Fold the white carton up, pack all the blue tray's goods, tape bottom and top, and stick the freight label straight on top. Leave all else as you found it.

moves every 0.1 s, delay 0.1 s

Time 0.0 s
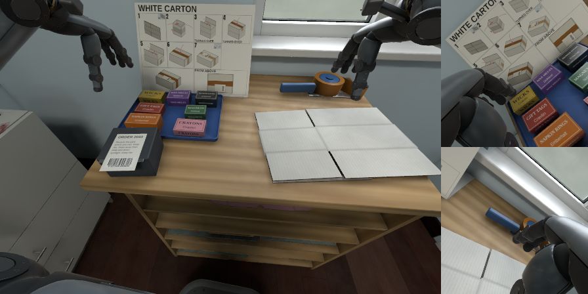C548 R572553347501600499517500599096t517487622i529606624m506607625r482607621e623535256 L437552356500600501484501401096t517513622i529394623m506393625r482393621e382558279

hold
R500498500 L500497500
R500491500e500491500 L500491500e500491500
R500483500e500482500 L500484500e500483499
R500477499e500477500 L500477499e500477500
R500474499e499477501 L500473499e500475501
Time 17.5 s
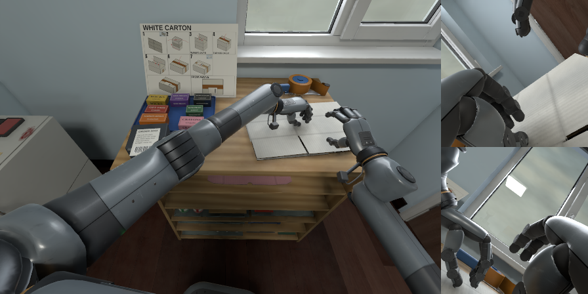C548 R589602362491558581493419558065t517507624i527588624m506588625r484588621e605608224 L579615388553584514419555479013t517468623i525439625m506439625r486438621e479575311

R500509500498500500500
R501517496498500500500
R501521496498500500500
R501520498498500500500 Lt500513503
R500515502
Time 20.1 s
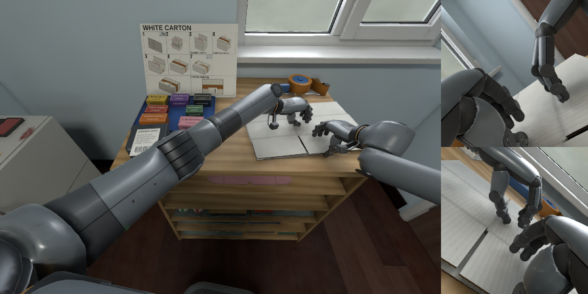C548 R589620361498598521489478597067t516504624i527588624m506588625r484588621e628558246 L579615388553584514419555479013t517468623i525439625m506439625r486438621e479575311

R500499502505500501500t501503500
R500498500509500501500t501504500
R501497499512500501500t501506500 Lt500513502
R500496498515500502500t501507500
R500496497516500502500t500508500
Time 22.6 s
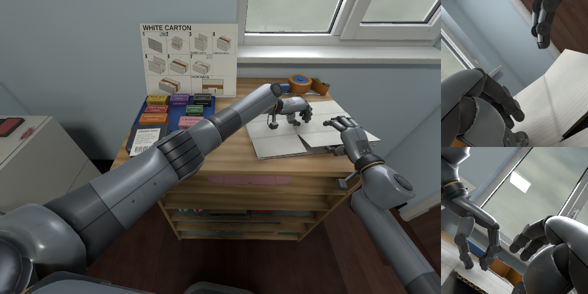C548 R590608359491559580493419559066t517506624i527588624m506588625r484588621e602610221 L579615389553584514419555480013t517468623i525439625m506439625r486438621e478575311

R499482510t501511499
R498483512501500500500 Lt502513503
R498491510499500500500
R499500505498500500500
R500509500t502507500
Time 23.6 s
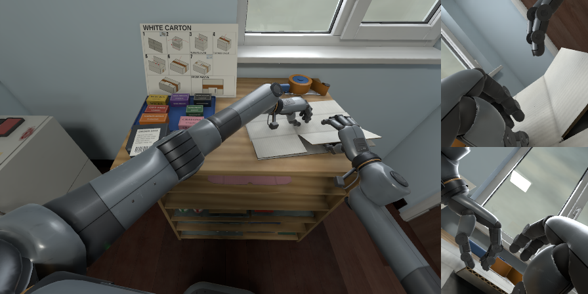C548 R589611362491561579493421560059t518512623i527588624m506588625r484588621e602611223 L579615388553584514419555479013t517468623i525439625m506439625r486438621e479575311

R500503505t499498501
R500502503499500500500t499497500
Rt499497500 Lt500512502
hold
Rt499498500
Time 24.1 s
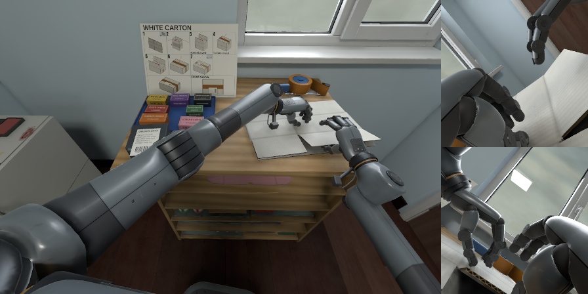C548 R589612363491561578493421561063t517508624i527588624m506588625r484588621e602611224 L579615388553584514419555479013t517468623i525439625m506439625r486438621e479575311

hold
R501500500t500499499
hold
R501501500
R501501500t500499500
hold
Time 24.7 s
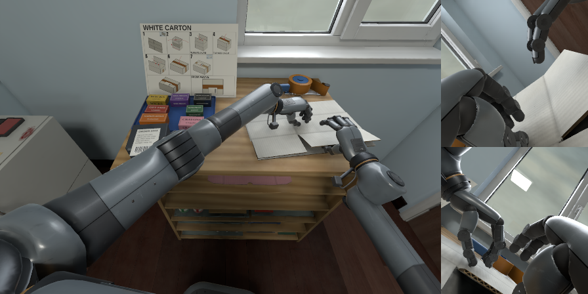C548 R590612362491561578493421561065t517506623i527588624m506588625r484588621e602611224 L579615388553584514419555479013t517468623i525439625m506439625r486438621e479575311

hold
R501502501501500500500t500506500i499494500m500495500r500495500 Lt500511503
R501503501503499500500t500506500
R501503501504499501500i499494500m500495500r500495500 Lt500511502
R502503501504499501500t500499500i499495500m500495500r500495500
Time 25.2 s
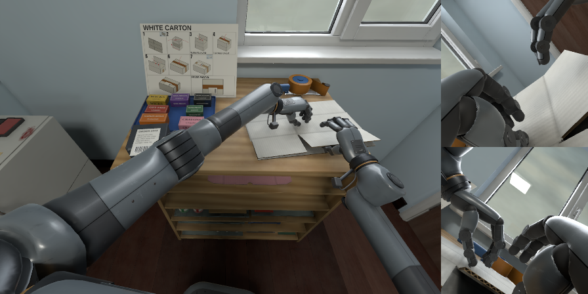C548 R590612363490558581493419558056t517510623i527582624m506583625r484583621e598613224 L579615388553584514419555479012t517467624i525439625m506439625r486438621e479575311

R502504502503500500500t500499500i499495500m500495500r500495500
R502504502503500500500i500495500m500495500r500495500
R501504501503499501500i500495500m500495500r500495500 Lt499512502
R501504500503499501500i500496500m500495500r500495500
R501504500i500496500m500495500r500495500
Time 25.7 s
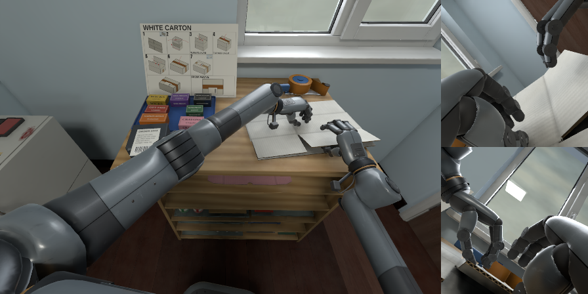C548 R590614363488553584493415553050t517509623i526574624m506575625r485575621e592617224 L579615388553584514419555479012t517467624i525439625m506439625r486438621e479575311

R501504500i500496500m500495500r500495500
R501504500i500496500m500495500r500495500
R501504499i500496500m500495500r500495500
R501504499i500496500m500495500r500495500
R501504499i500496500m500495500r500495500
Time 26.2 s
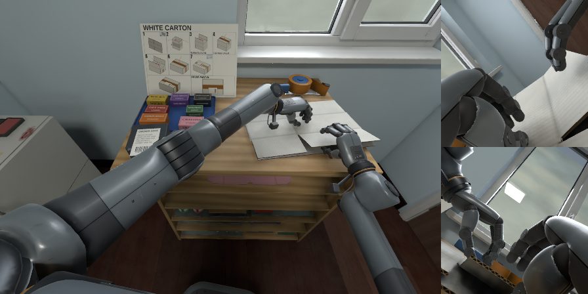C548 R590615362488553584493415552039t517512623i525568624m506567625r486567621e591618224 L579615388553584514419555479012t517468624i525439625m506439625r486438621e479575311

R501504500i500496500m500495500r500495500
R501504500i500496500m500495500r500495500 Lt500512501
R501505499i500496500m500495500r500494500
R501505499i500496500m500495500r500494500e492503499
R501505499i500496500m500495500r501494500e492503499
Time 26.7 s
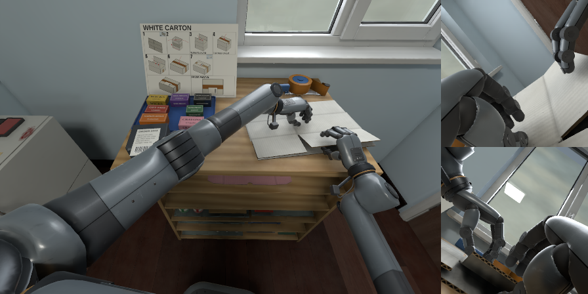C548 R590616361488553584493415552029t517516623i525562624m506560625r486559621e589619223 L579616388553584514419555479012t517468623i525439625m506439625r486438621e479575311

R501506499i500496500m500494499r501494500e496501498
R501506499500500500500i500496500m500494499r501494500e498501498
R501506499i500496500m500495500 L499505500
R501506499i500495500 L497500500t500512503
R501506499i500495500 L492493499
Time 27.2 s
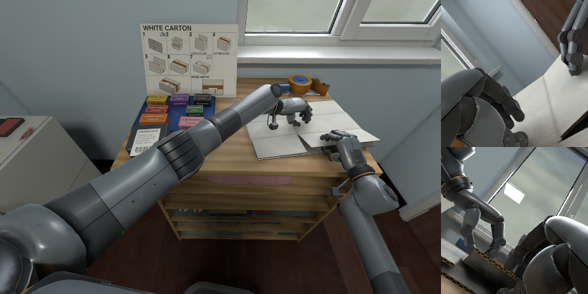C548 R590617360488552584493415552018t518520623i524556625m506552625r487552621e588619223 L578615388553584514419555479015t517470623i525439625m506439625r486438621e477576311

Ri500495500m500499500 L484484498500502500500e467509508
Rt499508500i500497499m500497499 L474480495500504500500t500504501
Rt501522496i499490496m500494497 L461486489499508500500t500493499
Rt502533490i499485492m500490495r500496500 L449496484499513500500t500490498
Rt503529489i499485492m500490495 L442502483500516499500t500491498
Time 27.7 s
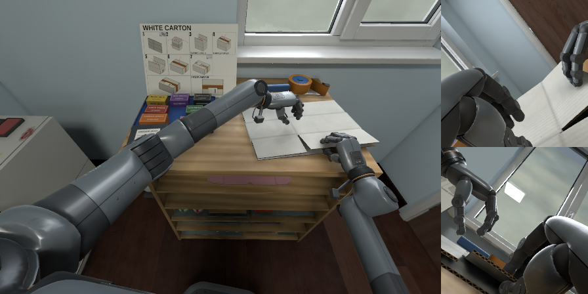C548 R590618360488553584493415552000t517532622i524549623m506550624r487551621e587620222 L561609383553584508417554489018t517473625i525438625m506439625r486438621e455583314

Rt503527489i499483492m500487494 L440504482500516499500t500495499
Rr501494497 L439505482499517500500
Rt503527488i499483492 L443505483499516500500e468503495
Rt504528488 L456508487499513500500
L471512491499509500500
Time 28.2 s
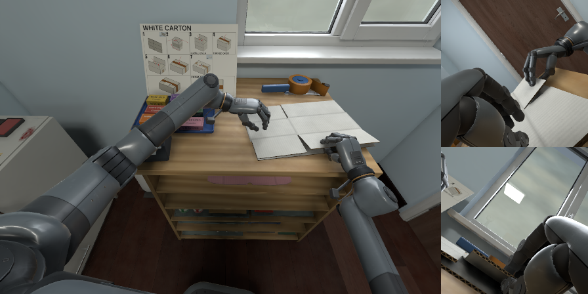C548 R591618360488552585492415551000t517532622i524547623m506548624r487548621e587620222 L532612374554584494417555512013t517468624i525438625m506439625r486438621e436588310

L486515496
L496515499
L500513500
L500509500
hold
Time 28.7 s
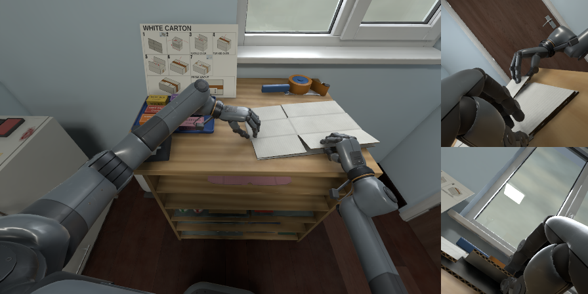C548 R590618360488552585492415551000t517532622i524547623m506548624r487547621e587620222 L528619373554584491418555514013t517468624i525438625m506439625r486438621e436590309

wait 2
Rt502515495i499492496m500494497r500498499
R501503500t500499500i500499500m500499500r500499500
Ri500501500m500501500r500501500
Rt500499500i500502500m500502500r500502500
Rt500500499i500503500m500503500r500503500
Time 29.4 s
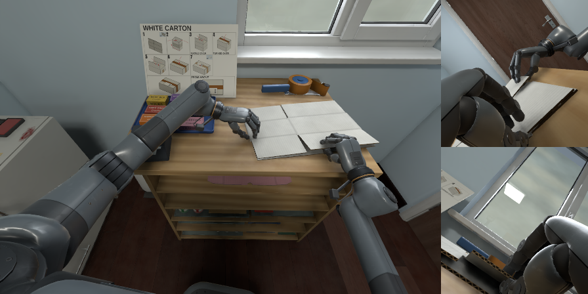C548 R590619360488552584493415552003t517529623i524548624m506549625r487548621e587620222 L528619373554584491417555514013t517468624i525438625m506439625r486438621e436590309

Rt500498500i500503500m500503500r500503500
Rt500492500i501514501m500512500r499514501
Rt500490501i502517500m500517500r498519501
Rt500493501i501514501r499515500
Rt499493502
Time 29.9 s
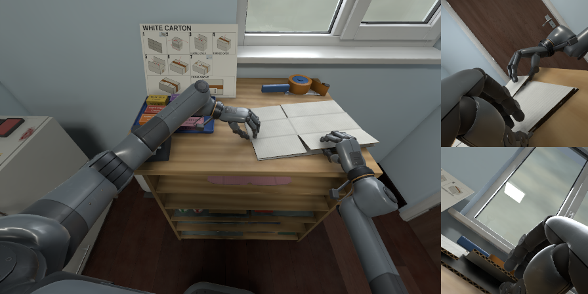C548 R590619360488552584493415552022t517526622i525563624m506564625r486565622e587620222 L528619373554584491417555514013t517468624i525438625m506439625r486438621e436590309

Rt499493502
Rt499492501i500501500
Rt499492501
Rt499491501
R500503500t499490501
R500504499
Rt500489501
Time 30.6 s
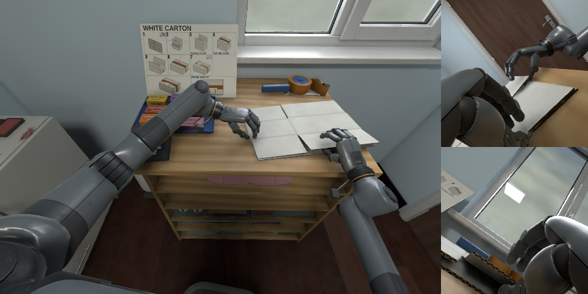C548 R591618360488552584493415552027t517525623i525568625m506568625r486568621e587620222 L528619373554584491417555514013t517468624i525438625m506439625r486438621e436590309

R501504499
R501505499t500488501
Rt500487501
Rt500486501
R500505499t500485501
Rt500499501i500496500m500495500r501494500
Rt500502501
Rt500502501i500496500m500495500r501494500
Rt500502501i500495500m500495500r501494500
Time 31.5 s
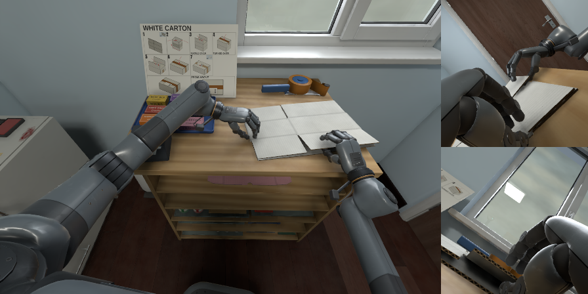C548 R590619359488553584493415552018t517530623i525564625m506564625r486563621e586620221 L528619373554584491417555514013t517468624i525438625m506439625r486438621e436590309

Rt500502500m500495500r501494500
Rt500503500i500495500m500495500r501494500
Rt500504500i500495500m500495500r501494499
Ri500495500m500495500r500494499
Rt499504500i500495500m500494500
